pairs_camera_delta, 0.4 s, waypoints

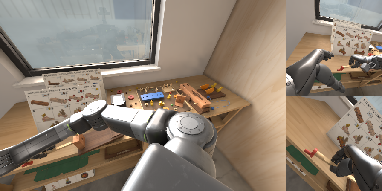R -510 297 494, -4 74 67, -50 -59 63, 7, tips 14 35 124, 21 57 126, 3 57 125, -13 56 121, -28 52 109. L -648 275 277, 65 31 69, 45 58 -68, 96, tips 15 12 123, 21 -106 124, 4 -106 125, -13 -107 122, -28 -104 102. Base. Head -56 39. Camera 626, 2 -77 -64

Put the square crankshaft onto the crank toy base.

R: position x=+27 y=-8 z=+11 rotation rx=-0.1 ry=+0.1 rz=+0.0 grip=-7 thumb thumb_x=-1 thumb_y=+18 thumb_z=-6 index index_x=-1 index_y=-12 index_z=-4 middle middle_x=+1 middle_y=-3 middle_z=-1 ring ring_x=+0 ring_y=-3 ring_z=-1 little little_x=+0 little_y=+0 little_z=+0 | L: position x=+0 y=+0 z=+0 | base forward=+0 left=+0 turn_left=+0.0 | head pan=+0.2 tilt=+0.0
